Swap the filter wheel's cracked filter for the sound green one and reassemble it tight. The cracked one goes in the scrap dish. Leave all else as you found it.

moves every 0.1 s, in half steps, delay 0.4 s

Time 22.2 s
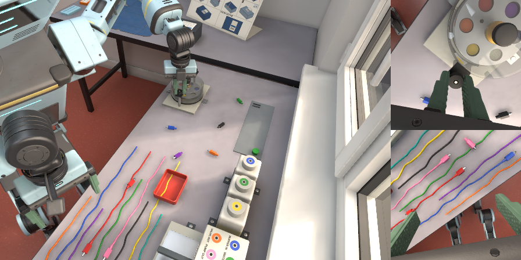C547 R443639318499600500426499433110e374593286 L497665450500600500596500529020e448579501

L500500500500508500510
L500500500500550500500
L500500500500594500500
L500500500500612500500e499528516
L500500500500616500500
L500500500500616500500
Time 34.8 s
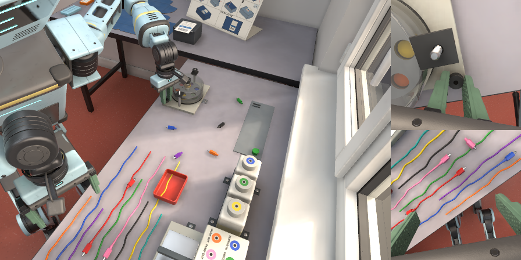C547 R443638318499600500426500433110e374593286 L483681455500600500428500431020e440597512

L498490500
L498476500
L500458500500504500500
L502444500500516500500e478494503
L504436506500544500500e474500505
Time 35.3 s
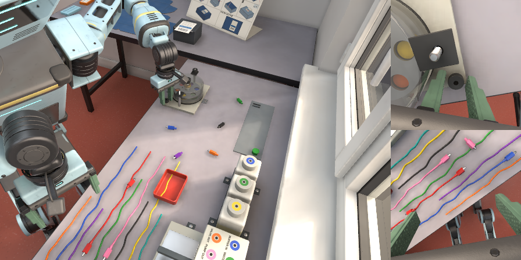C547 R443639318499600500426499433110e374593286 L483680455500600500428500431030e439596512

L511434513500570500500e476510507
L523448527500582500500e486524509
L536464542500586500500e492526508
L541474550500588500500e496522506
L543480552502588500500e502518504
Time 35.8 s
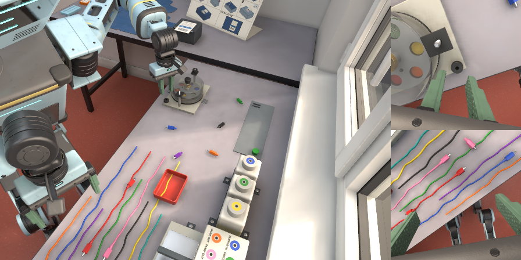C547 R443638318499600500426500433110e374593286 L484665457500600500410500457030e433596513

L545484554502592500500e506518504
L545486554500592500500e512518501
L547488556500592500500e514516501
L547490556500594498500e514518501
L545494556500592498500e518516499
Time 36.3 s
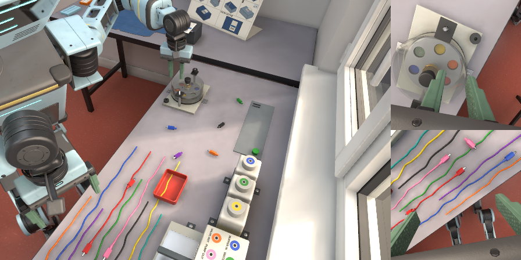C547 R443639318499600500426500433110e374593286 L495657470500600500407500537030e433602515

L545500554502592498500e524514497
L539508546502586498500e522512497
L523518527500568500500e512512499
L511520511500544500500e506508500
L504510504500520498500e502504500
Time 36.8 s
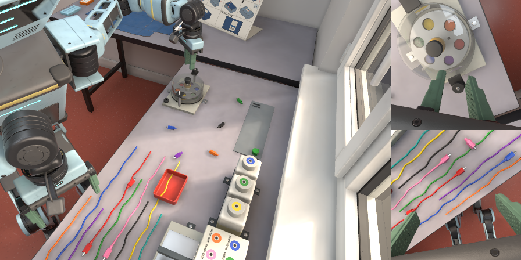C547 R443639318499600500426500433110e374593286 L508655485500600500468500595030e438607515

Le500502500
L498500500
L498500500502500500500
L500500500
hold
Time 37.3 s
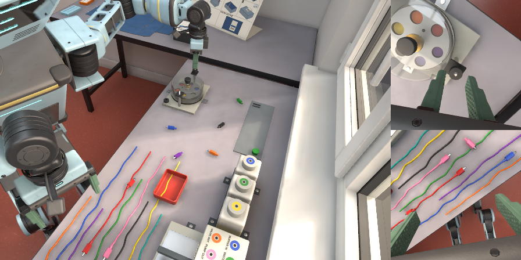C547 R443638318499600500426500433110e374593286 L512658489500600499504501600030e439609515

L500504500500504500500
L502514500500512500500
L504522498500518500500
L504524498500520500500
L500522500500518500500
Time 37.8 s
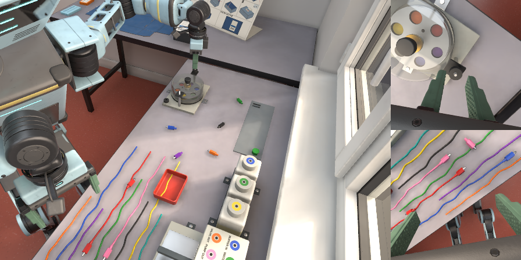C547 R443638318499600500426499433110e374593286 L512659489500600500505500600030e439609515

L500516500
L500510500
L500506500
L500504500
hold
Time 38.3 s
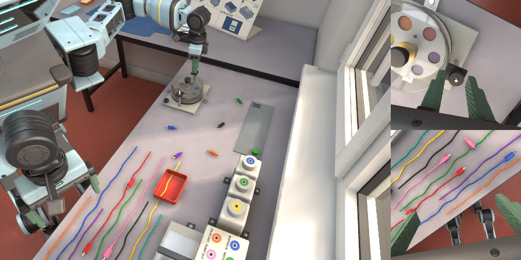C547 R443638318499600500426499433110e374593286 L512664489500600500519500598030e440610515

hold
L500500500500502500470
hold
hold
hold
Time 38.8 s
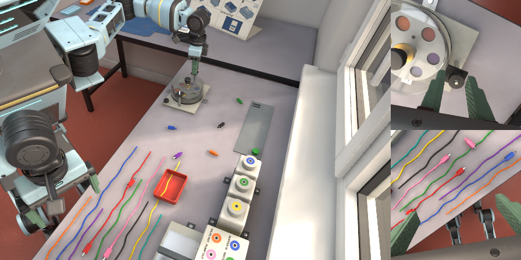C547 R443638318499600500426499433110e374593286 L512665489500600500519500598030e440610515

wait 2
L500500498498450500500e500502500
L500500498500400500500
L498500498500382500500e498494500
L498500498500380500500
L498500498500380500500
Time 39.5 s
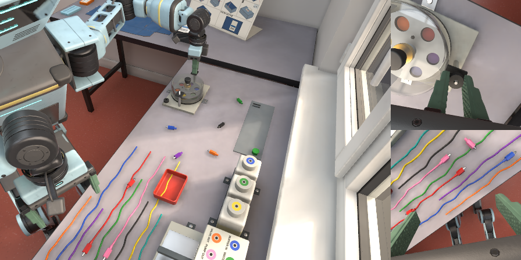C547 R443639318499600500426499433110e374593286 L512665489500600500506500600019e440610515

L498500498498380500500e500490498
L500500498498382500500
L500500496498382500500e502490498
L500500496498380500500
L500500496498380500500e502490498
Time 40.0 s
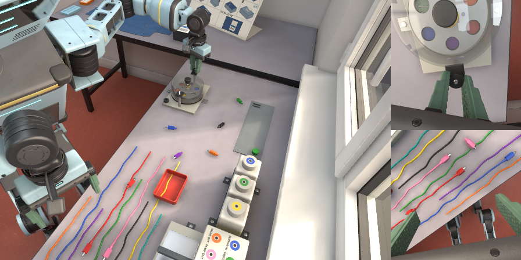C547 R443639318499600500426499433110e374593286 L512665489500600500413500550018e440607514

L500500498498380500500
L502500498498380500500
L502500498500382500500e504486496
L502500498500382500500
L502500498500382500500e502488496
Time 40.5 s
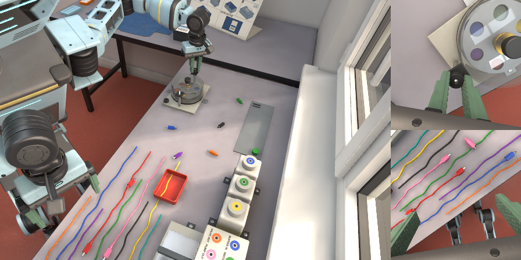C547 R443638318499600500426499433110e374593286 L512665489500600500417500444018e440603514

L502500498500382500500
L502500500500380500500
L502500500500382500500e502484496
L502500500500384500500
L502500500500382498500
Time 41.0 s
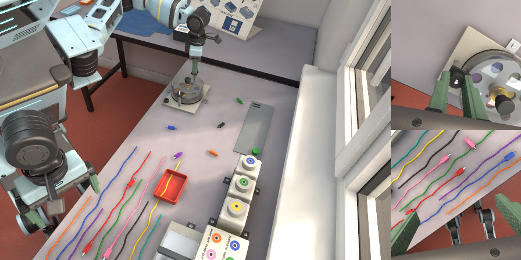C547 R443639318499600500426499433110e374593286 L512665489500600500514500401018e440599513

L502500500500380498500e500480494
L502500502500380500500
L502500502500382500500
L500498502500382500500e502480492
L500498502500382500500
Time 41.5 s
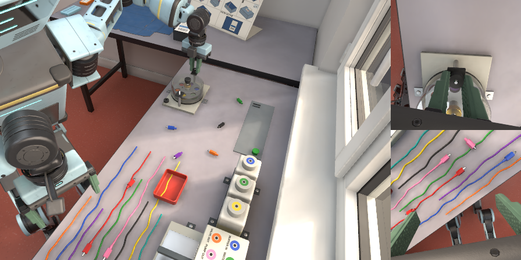C547 R443638318499600500426500433110e374593286 L512665488500600500595500469018e440594511

L500500502500390500500
L500500502500430500500
hold
hold
hold
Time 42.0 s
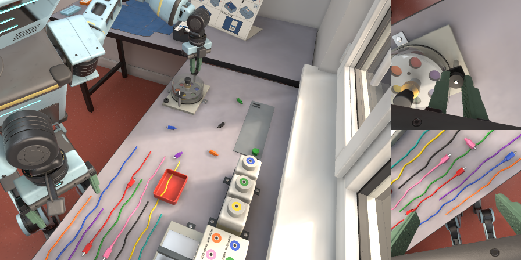C547 R443639318499600500426499433110e374593286 L512665488500600500571500570018e441587508

L498500500502548500511
L498500500502598500500e495524512
L500500500500616500500
L500500500500618500500
L500500500500618500500e497526510
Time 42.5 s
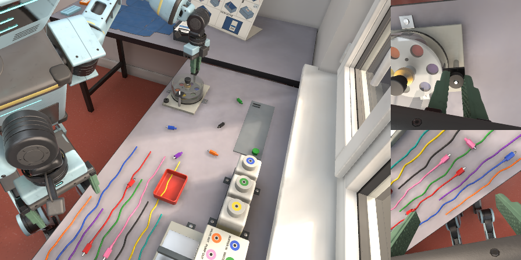C547 R443639318499600500426499433110e374593286 L512665488500600500573500568021e441587508

L500500500500618500500
L500500500500616500500
L500500500500616500500e500522506
L500500500500616500500
L500500500500616500500e498522506
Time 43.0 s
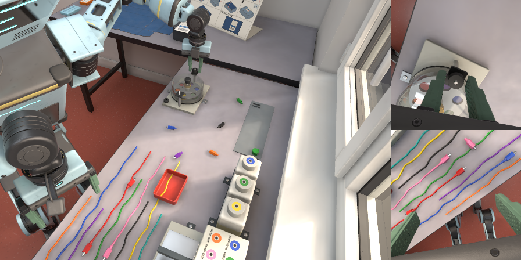C547 R443639318499600500426500433110e374593286 L512665489500600500593500464029e440594511

L500500500500616500500
L500500498500618500500
L500500498500616500500e500518504
L500500500500618500500
L500500502500618500500
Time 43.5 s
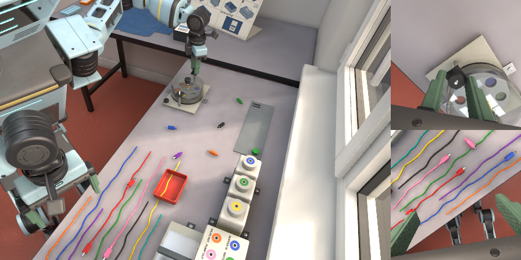C547 R443639318499600500426500433110e374593286 L512665489500600500511500401029e440600513

L500500500500616500500e500516504
L500500500500616498500
L500500500500618498500e498518504
L500500500500616500500
L500500498500616500500
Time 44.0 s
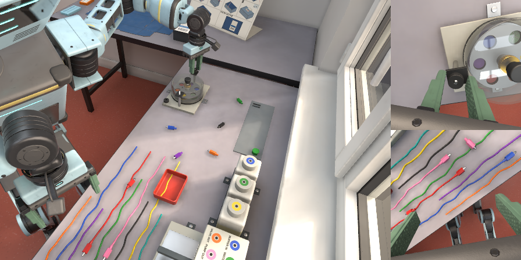C547 R443638318499600500426500433110e374593286 L512665489500600500416500445029e440604514

L500500500500616500500e500512502
L500500500500618500500
L502500500500618500500e500514502
L500500500500618498500
L500500500500616498500
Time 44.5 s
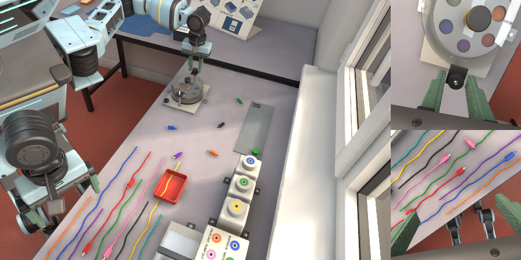C547 R443638318499600500426500433110e374593286 L512665488500600500413500550029e440607514

L500500500500600500471e498510502
L500500500500518500500
L500500500500430500500
L500500498500390500500e502490498
L500500498500382500500
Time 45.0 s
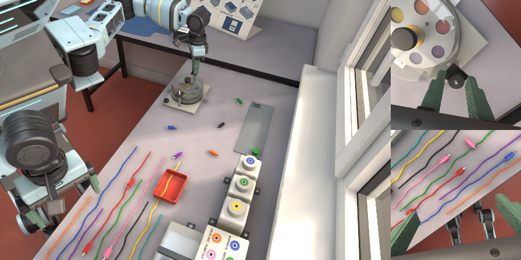C547 R443638318499600500426500433110e374593286 L512665488500600500502500600023e440610515

L500500498500384500500e502490498
L500500498500382502500
L500500498500382502500e502492498
L500500498500382500500
L500500498500384500500
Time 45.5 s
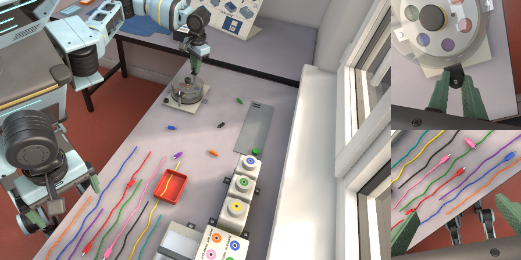C547 R443638318499600500426499433110e374593286 L512665489500600500423500564018e439608514

L500500498500384500500e502490498
L500500498500382500500
L500500498498382500500
L500500498498384500500e500488498
L502500498498384500500
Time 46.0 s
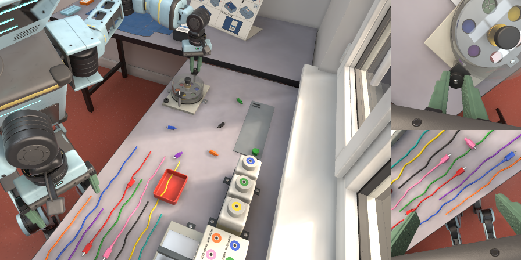C547 R443638318499600500426499433110e374593286 L512665489500600500408500460018e439604514

L502500498498384500500
L502500498500382500500e502486496
L502500500500382500500
L502500500498384500500
L502500500498384500500e500484496
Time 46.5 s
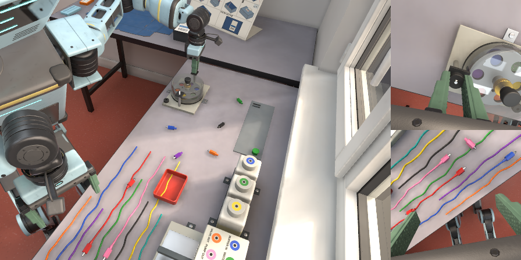C547 R443638318499600500426499433110e374593286 L512665489500600500494500400018e440600513

L502500500500382500500
L502500500500384500500
L500500500500384500500e500482494
L500500500500382500500
L500500500500384500500
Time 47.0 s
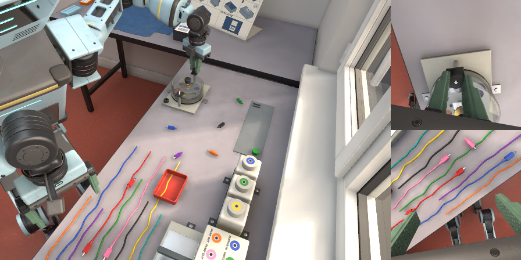C547 R443638318499600500426500433110e374593286 L512665489500600500587500450018e440595511

L500500500500382500500
L500500500500390500500e503478490
L500500500500432500500
L500500500500476500500
hold
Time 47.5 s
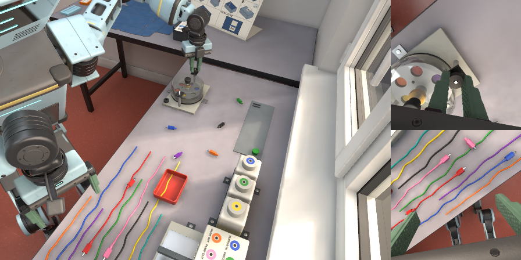C547 R443638318499600500426499433110e374593286 L512665489500600500584500555018e441588509

hold
L500500500500550500511
L500500500500600500500
L500500500500616500500e495528512
L500502500500616498500
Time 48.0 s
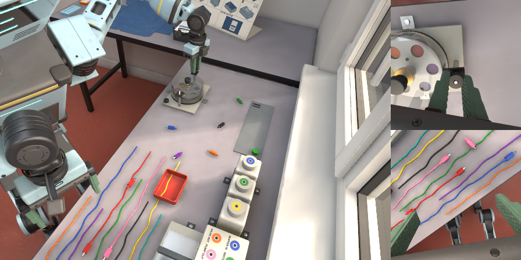C547 R443638318499600500426499433110e374593286 L512665489500600500563500578018e441587508

L500502500500616498500
L500500500500616500500e499524510
L500500500500616500500
L500500500500618500500e498524508
L500500500502616500500
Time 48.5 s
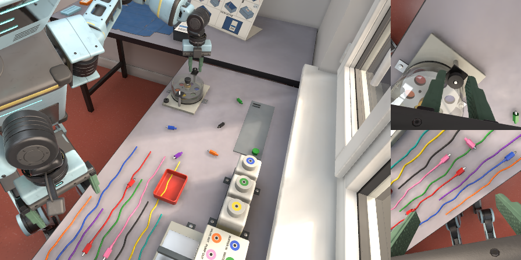C547 R443638318499600500426500433110e374593286 L512665489500600500599500486029e440593511

L500500500502616500500
L500500500500618500500e500520504
L500500498500618500500
L500500500500618500500
L500500500500618500500e502518504
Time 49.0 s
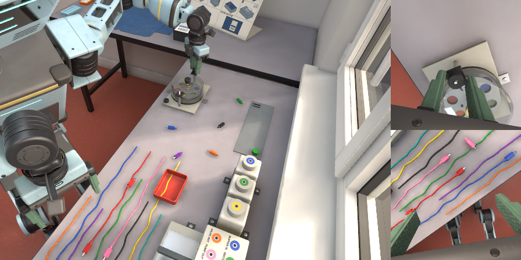C547 R443639318499600500426500433110e374593286 L512665489500600500533500405029e440598513

L500500500500618500500
L500500500500616500500e500516504
L500500500500616500500
L500500500500616500500e500514502
L500500500500616500500
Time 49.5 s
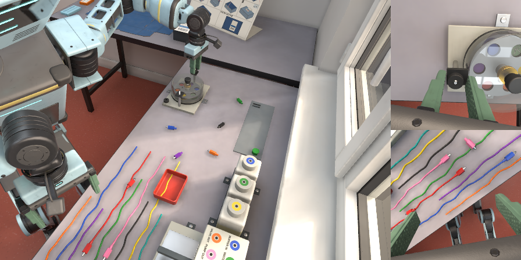C547 R443638318499600500426500433110e374593286 L512665488500600500430500429029e440603514

L500500500500616500500e500514502
L500500500500616498500
L500500500500618500500
L500500500500618500500e500512502
L500500500500616500500
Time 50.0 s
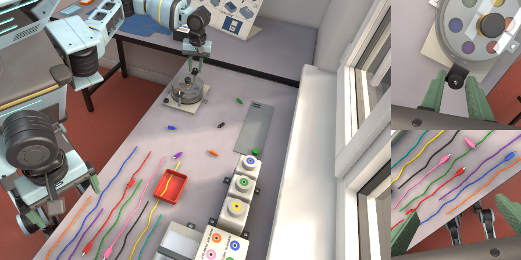C547 R443638318499600500426499433110e374593286 L512665489500600500405500531029e440607514

L500500500500616500500e500512502
L500500500500602500471
L500500500500520500500
L500500500500430500500e498498500
L500500498500390500500
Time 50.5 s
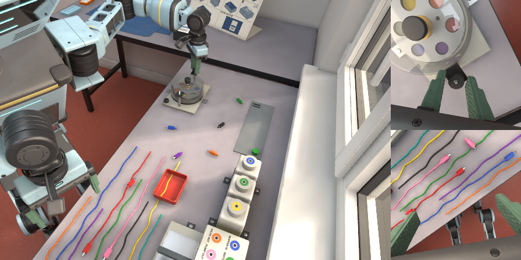C547 R443638318499600500426500433110e374593286 L512665489500600500484500599029e440610515

L500500498500384500500
L500500498500384500500e496492500
L500500498500382500500
L500500498500382500500
L500500498500382500500e500490498
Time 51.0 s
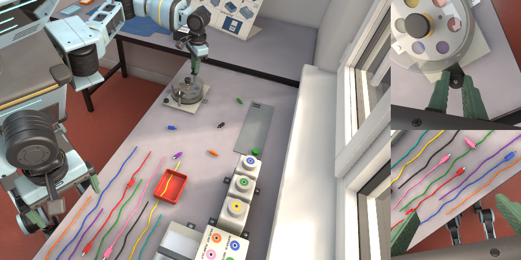C547 R443638318499600500426499433110e374593286 L512665489500600500440500580018e440608515

L500500498500384500500
L500500498500384500500
L500500498500384500500e502488498
L500500498500384500500
L500500498500382500500
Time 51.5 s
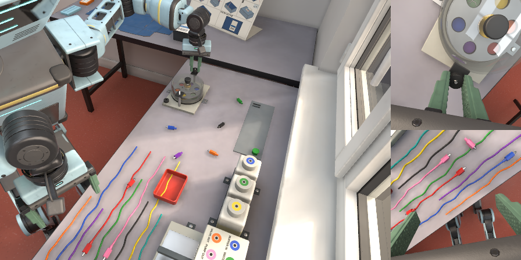C547 R443639318499600500426499433110e374593286 L512665489500600500402500481018e439605514

L500500498498384500500e502488496
L500500498498384500500
L500500500500382500500e502488496
L500500500500382500500
L502500500498382500500
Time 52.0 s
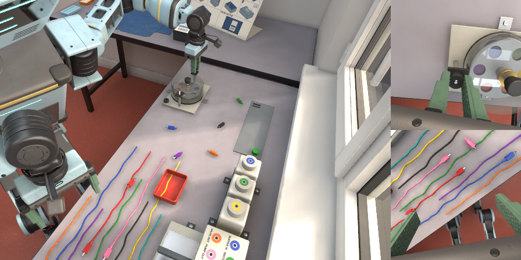C547 R443639318499600500426499433110e374593286 L512665489500600500472500404018e440601513

L502500500500384500500e502482496
L500500500500382500500
L500500500500382500500
L500500500500384500500e504480492
L500500500500384500500
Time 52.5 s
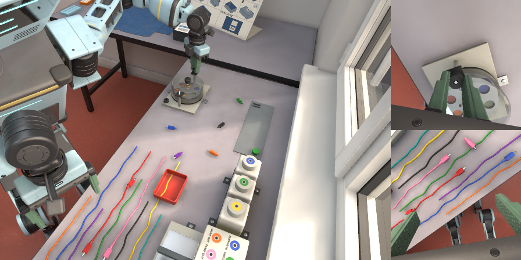C547 R443638318499600500426500433110e374593286 L512665489500600500573500432018e440596512

L500500500500384500500
L500500500500382500500e502480492
L500500500500390500500
L500500500500432500500
L500500500500476500500
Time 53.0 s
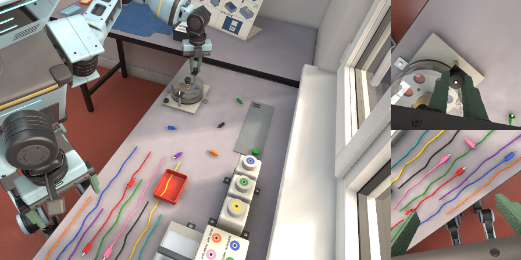C547 R443638318499600500426499433110e374593286 L512665489500600500594500535018e441590509

hold
hold
L500500500500550500511
L500500500500598500500
L500500500500616500500e497530512
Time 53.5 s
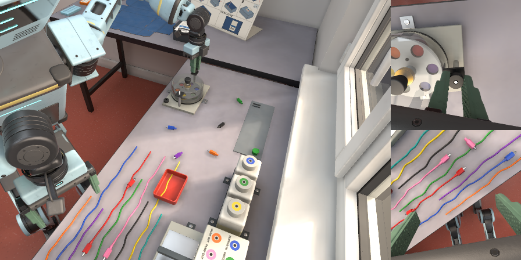C547 R443638318499600500426499433110e374593286 L512664489500600500563500578018e441587508

L500500500500618500500
L500500500500618500500
L500500500500618500500e497524510
L500500500500616500500
L500500500500616500500
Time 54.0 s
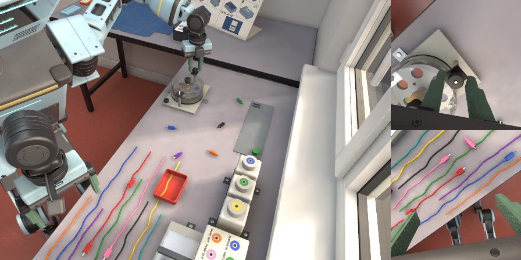C547 R443639318499600500426499433110e374593286 L512664489500600500600500509029e440592510

L500502498500616500500e498522506
L500500500500618500500
L500500500500616500500
L500500500500616500500e502520504
L500500500500618500500
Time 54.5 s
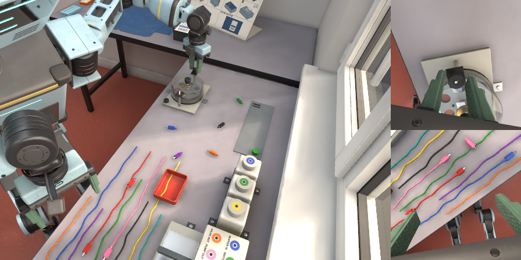C547 R443639318499600500426500433110e374593286 L512665488500600500552500415029e440598512

L502500500500618500500
L500500500500618500500e500516504
L500500500500618500500
L500500500500618500500e502514502
L500500500500618500500
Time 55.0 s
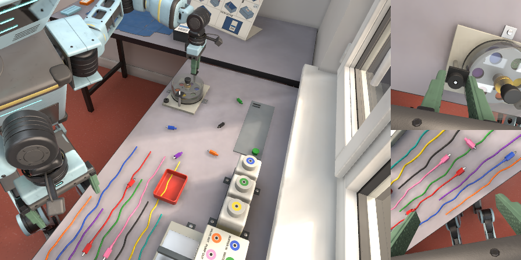C547 R443638318499600500426499433110e374593286 L512664489500600500447500415029e440602513

L500500500500616500500e500514502
L500500500500618498500
L500500500500618498500e498514502
L500500500500616500500
L500500500500616500500e500512502
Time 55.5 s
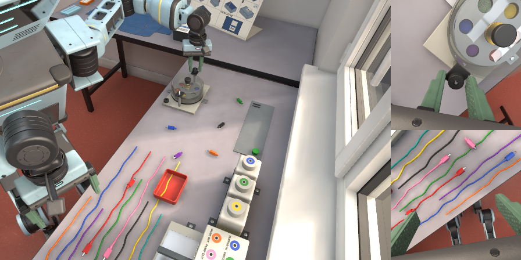C547 R443639318499600500426499433110e374593286 L512664489500600500400500509029e440606514

L500500500500616500500
L500500500500618500500e500512502
L500500500500602500470
L500500500500520500500
L500500500500432500500e498498500
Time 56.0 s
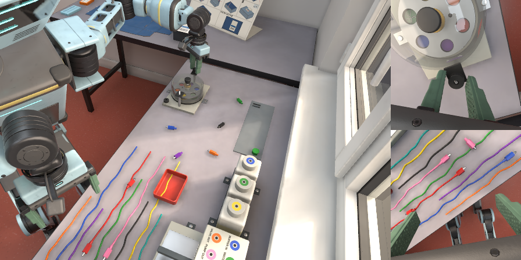C547 R443638318499600500426500433110e374593286 L512664489500600500463500593029e440609515

L500500498500390500500
L500500498500382500500
L500500498500382500500e502490498
L500500498500384500500
L500500498500384500500
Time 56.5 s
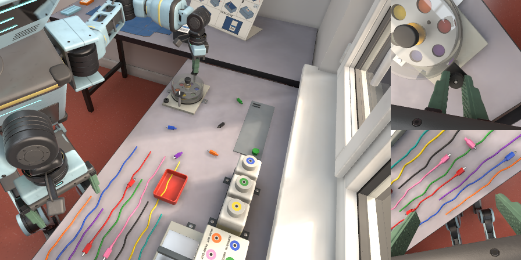C547 R443639318499600500426499433110e374593286 L512664489500600500459500591018e440610515

L500500498500382502500e502490498
L500500498500382502500
L500500498500382500500
L500500498500384500500e502488498
L500500498500384502500
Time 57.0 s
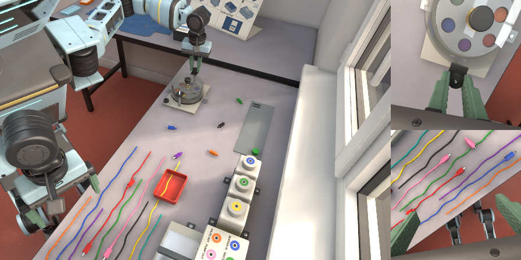C547 R443638318499600500426499433110e374593286 L512664489500600500400500504018e439606514

L502500498498382500500e502490498
L502500498498382500500
L502500498500384500500
L502500498500382500500e500486496
L502500500498382500500
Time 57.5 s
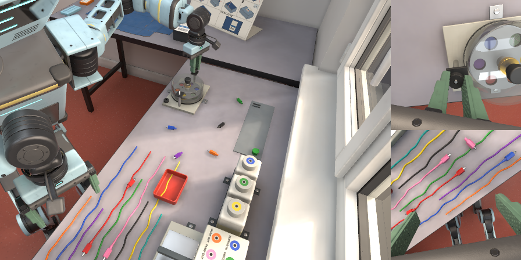C547 R443638318499600500426499433110e374593286 L512664489500600500452500412018e440603514

L502500500500382500500
L502500500500382500500e502482496
L502500500500384500500
L502500500500384500500
L500500500500382498500e500482494
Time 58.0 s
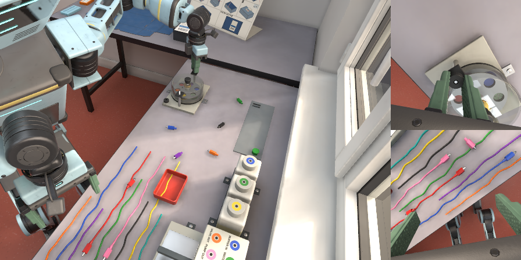C547 R443638318499600500426499433110e374593286 L512664489500600500557501418018e440597512

L500500500500382498500
L500500500500384500500
L500500500500382500500e503476490
L500500500500390500500
L500500500500434500500
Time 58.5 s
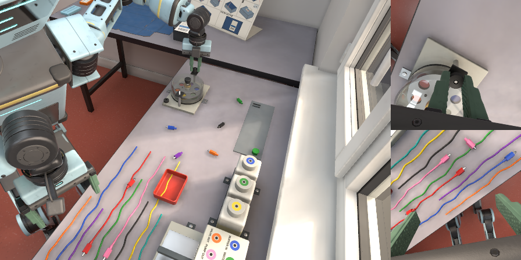C547 R443638318499600500426499433110e374593286 L512664489500600500599500514018e440592511

L500500500500476500500
hold
hold
L500500500500546500511
L500500500500594500500e497526510
